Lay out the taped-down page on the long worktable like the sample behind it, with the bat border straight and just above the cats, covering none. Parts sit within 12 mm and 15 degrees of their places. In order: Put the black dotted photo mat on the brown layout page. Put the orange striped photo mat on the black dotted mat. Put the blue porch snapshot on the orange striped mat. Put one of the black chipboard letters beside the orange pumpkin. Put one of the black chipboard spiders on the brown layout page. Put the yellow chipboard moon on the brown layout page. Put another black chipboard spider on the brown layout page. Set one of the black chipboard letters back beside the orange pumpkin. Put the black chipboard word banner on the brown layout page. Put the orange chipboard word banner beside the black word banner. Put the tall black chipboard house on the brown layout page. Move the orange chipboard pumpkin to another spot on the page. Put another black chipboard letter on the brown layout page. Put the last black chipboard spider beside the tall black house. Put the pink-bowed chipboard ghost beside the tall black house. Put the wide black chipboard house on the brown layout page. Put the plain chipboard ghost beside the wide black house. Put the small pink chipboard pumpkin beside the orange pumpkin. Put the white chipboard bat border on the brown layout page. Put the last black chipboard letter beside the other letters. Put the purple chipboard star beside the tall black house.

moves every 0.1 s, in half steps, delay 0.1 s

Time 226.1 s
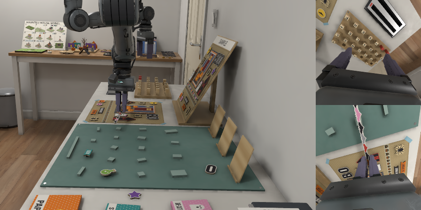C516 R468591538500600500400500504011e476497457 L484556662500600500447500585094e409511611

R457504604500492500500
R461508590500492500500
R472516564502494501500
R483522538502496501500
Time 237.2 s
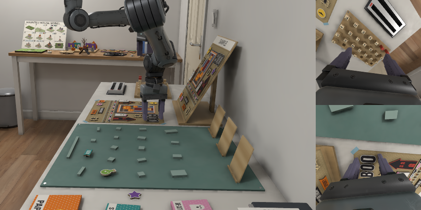C516 R499597538500600500405500470048e492497463 L484556662500600500447500585094e409511611

R494474414499508502500
R494480396500510500500
R493486389500512500500
R494494387500512500500
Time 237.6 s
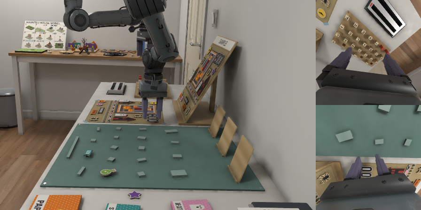C516 R498591520500600500403500476042e492487449 L484556662500600500447500585094e409511611

R494500387500512500500
R491500388500512500500
R492500386500512500500
R492500386500512500500
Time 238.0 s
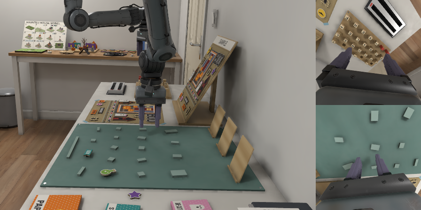C516 R496591495500600500401500485042e495470435 L484556662500600500447500585094e409511611

R494500387500512500500
R494500387500512500500
R492500386500512500500
R491500388500512500500
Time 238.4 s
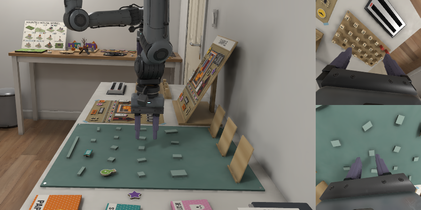C516 R495591469500600500400500495042e499455429 L484556662500600500447500585094e409511611

R494500387500512500500
R494500387500512500500
R492500386500510500500
R492500386500510500500
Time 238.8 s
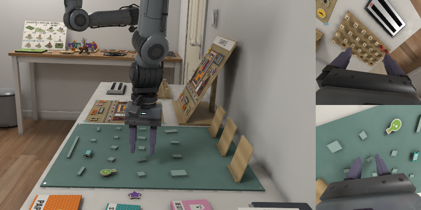C516 R493590444499600500400499504042e501447427 L484556662500600500447500585094e409511611

R493502389498512499500
R492506395498512499500
R493510407500510500500
R494514432500508500500
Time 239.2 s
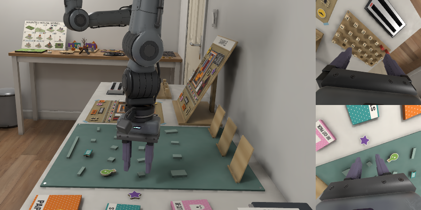C516 R492591419500600500401500513042e499446426 L484556662500600500447500585094e409511611

R497514461
R499510484
hold
hold
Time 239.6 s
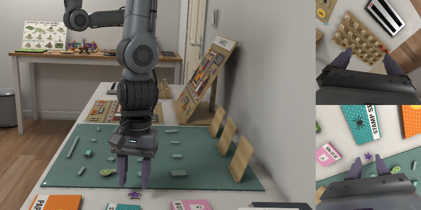C516 R491594409500600500401500516042e494450426 L484556662500600500447500585094e409511611

hold
R500516500
R500532500
R499534502
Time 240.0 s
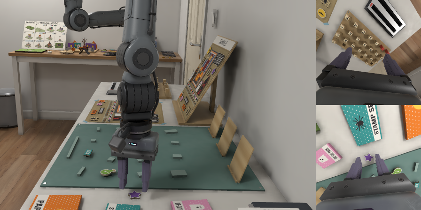C516 R491596409500600500401500516042e493451426 L484556662500600500447500585094e409511611

R502526501
R500514500
R499506502
R501502498
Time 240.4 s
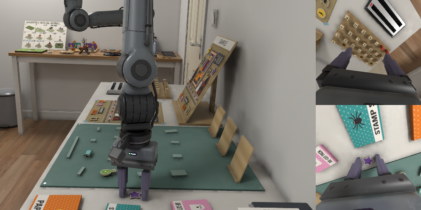C516 R491601409500600500401500516042e490457427 L484556662500600500447500585094e409511611

hold
hold
R500500500500500500483
hold
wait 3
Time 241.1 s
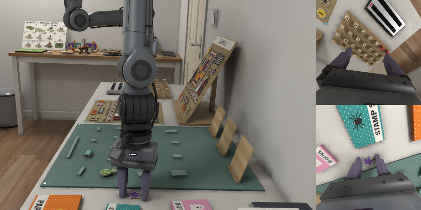C516 R491601409500600500401500516042e490457427 L484556662500600500447500585094e409511611

hold
hold
hold
R500494500500500500495
R500484500
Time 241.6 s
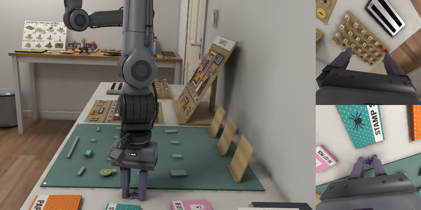C516 R491601409500600500401500516029e490457427 L484556662500600500447500585094e409511611

R501474498
R500464500
R500468500
R500486500
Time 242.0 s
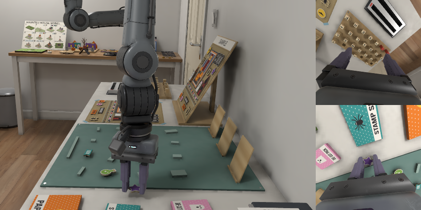C516 R491596409500600500401500516029e493452426 L484556662500600500447500585094e409511611

hold
hold
hold
R500494513500494500500
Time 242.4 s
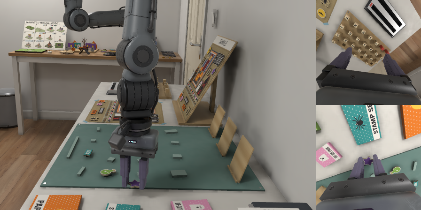C516 R491594409500600500401500516029e494450426 L484556662500600500447500585094e409511611

R500490531500486500500
R500486558500472500500
R497484586500460500500
R498490602500454500500
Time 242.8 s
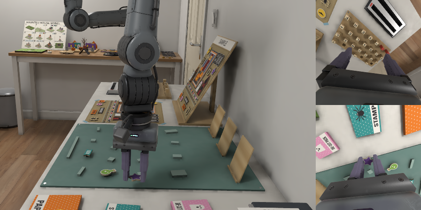C516 R491592416500600500400500504029e497447426 L484556662500600500447500585094e409511611

R496498610500450500500
R496500614502448501500
R499500614502448501500
R500500612500448500500
